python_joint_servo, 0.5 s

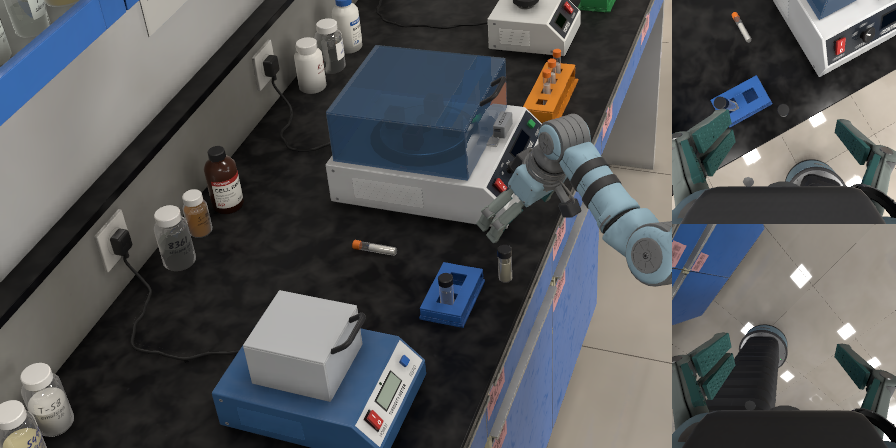R joints 67 0 46 0 -113 0, 552 -213 261, 0 0 -100, 0 -100 0, 120. L joints 27 29 85 22 -86 12, 514 408 160, 45 13 -88, 28 -96 0, 120. Torso joints 491. Camera -807 1111 1329, 76 -22 -61, -37 -92 -12
right.servo_j([1.178, 0.002, 0.802, 0.003, -1.978, 0.000])
right.gripper.move(0.120)
left.servo_j([0.473, 0.508, 1.485, 0.377, -1.494, 0.217])
left.gripper.move(0.120)
torso.move(0.491)

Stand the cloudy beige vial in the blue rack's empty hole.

right.servo_j([1.179, 0.001, 0.813, 0.003, -1.990, 0.000])
left.servo_j([0.477, 0.511, 1.493, 0.380, -1.504, 0.219])
torso.move(0.436)
